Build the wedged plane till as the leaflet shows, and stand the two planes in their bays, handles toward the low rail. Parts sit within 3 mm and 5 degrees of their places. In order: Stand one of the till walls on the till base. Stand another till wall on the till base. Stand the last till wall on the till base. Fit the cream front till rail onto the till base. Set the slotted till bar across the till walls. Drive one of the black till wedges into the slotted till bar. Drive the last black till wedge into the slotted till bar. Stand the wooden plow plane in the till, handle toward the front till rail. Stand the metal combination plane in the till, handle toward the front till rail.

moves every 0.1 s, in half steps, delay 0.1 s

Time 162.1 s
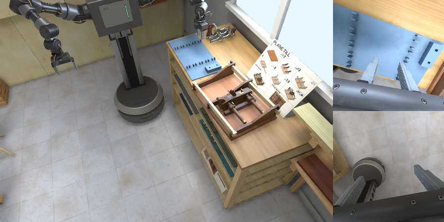C552 R309752544500600500405500468110e271651583 L539759618501600500541500409044e523651667

hold
L509500523500500502500
L519500548498502504500
L526502571497504508500
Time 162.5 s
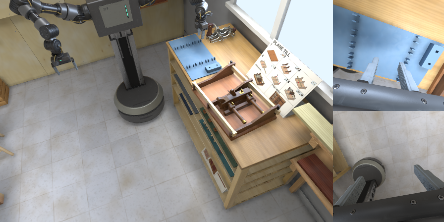C552 R309753543500600500405500468110e271651583 L540759621500600500541500409044e523651669

L534502590497504508500
L543502605497504510500
L546502614497506510500
L550504614497506512500
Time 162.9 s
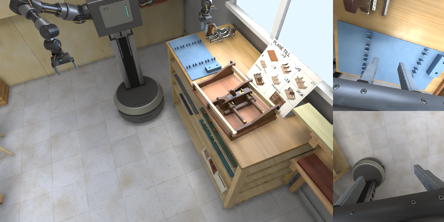C552 R309752543500600500405500468110e271651583 L548760642493600497538500407044e525654687

L558506611497506512500
L571508603497504510500e501510528
L585512590499502506500e506504487
L598516575500502502500e515510453
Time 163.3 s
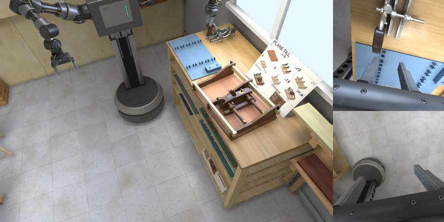C552 R309752544500600500405500468110e271651583 L562761665485599494534499406044e525657700

L602518560e524528444
L594518545e529544455
L579516531e530550469
L562512521e523542474
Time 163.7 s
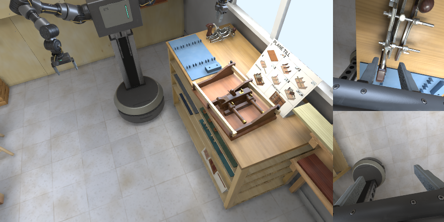C552 R309752543500600500405500468110e271651583 L582765677484599494533500406044e530662690

L541508513
L519504506
hold
hold
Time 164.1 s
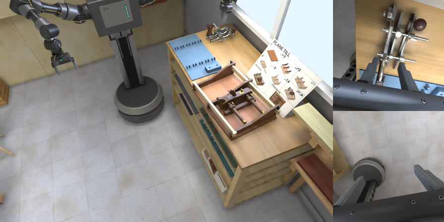C552 R309752543500600500405500468110e271651583 L590766680484599494533500406044e534669687

hold
L498516498
L494536495
L492552495e510522485
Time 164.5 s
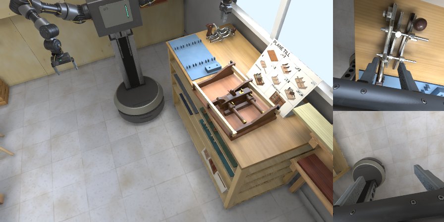C552 R309752544500600500405500468110e271651583 L589769679485599494533500406044e534670687

L491560495e511526477
L489570495e514538481
L489578495500500500500e514546485
L488574497
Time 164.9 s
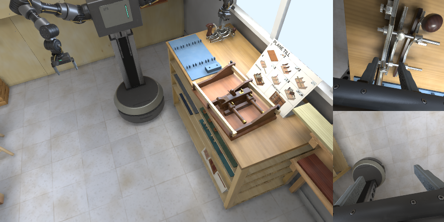C552 R309752543500600500405500468110e271651583 L587783678484599495533500406044e536676683

L490562497
L492552497
L494540497
L494528499
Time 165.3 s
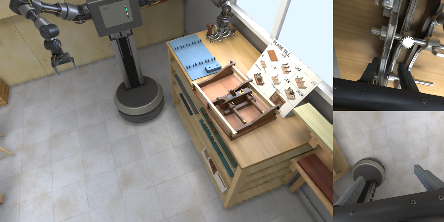C552 R309752543500600500405500468110e271651583 L585796677484599495533500406044e539686682

L496518498
hold
L498502500
hold
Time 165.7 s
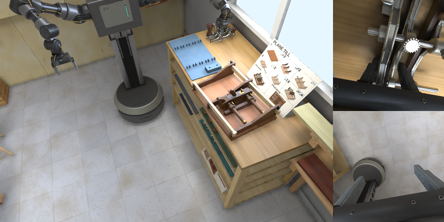C552 R309752543500600500405500468110e271651583 L585799677485599495533500406044e539689682

L500500500500500500460
L500500500500500500460
L500500502500500500460
L500500502500500500460
hold
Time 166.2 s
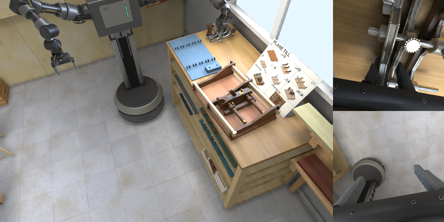C552 R309752543500600500405500468110e271651583 L584799677484599495533500406031e539689682

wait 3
L498488498
L494476497
L489458493
L479444490
